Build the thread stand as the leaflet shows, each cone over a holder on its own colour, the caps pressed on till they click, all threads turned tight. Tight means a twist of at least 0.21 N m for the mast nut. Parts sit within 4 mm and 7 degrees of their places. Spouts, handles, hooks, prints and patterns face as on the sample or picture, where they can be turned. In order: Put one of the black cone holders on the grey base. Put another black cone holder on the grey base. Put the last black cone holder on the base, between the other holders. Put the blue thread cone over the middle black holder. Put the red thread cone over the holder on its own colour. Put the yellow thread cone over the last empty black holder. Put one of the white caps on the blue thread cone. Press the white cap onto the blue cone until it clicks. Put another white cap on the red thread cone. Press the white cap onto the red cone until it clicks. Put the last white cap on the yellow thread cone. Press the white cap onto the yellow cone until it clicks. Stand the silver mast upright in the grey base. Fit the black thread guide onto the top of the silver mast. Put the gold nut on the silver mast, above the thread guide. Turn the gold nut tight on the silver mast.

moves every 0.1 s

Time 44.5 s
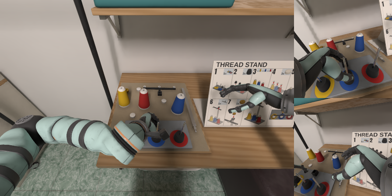C545 R566569312424564508511500599060t513503605i518575605m503576605e621596241 L511599307554583511518501402053t512493605i519428606m503427605e420578291 E500531

L510455513500499496500e510473512
L518467525500499496500
L525480535501499496500
L528491539501499496500
L528499540501500496500
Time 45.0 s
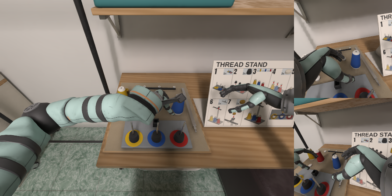C545 R566569312424564508511500599060t513503605i518575605m503576605e621596241 L524584324560579511519499402061t512497604i518424606m503423605e429570296 E500531

L528503540502500496500
L527504539502499496500
L526505537502499496500
L524507533502499497500e525498501
L517510524501499497500
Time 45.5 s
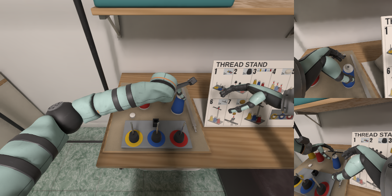C545 R566569312424564508511500599060t513503605i518575605m503576605e621596240 L539588344564575513520500402061t512497604i518424606m503423605e443570297 E500531

L510511515
L504507507
L500502501
hold
hold
hold
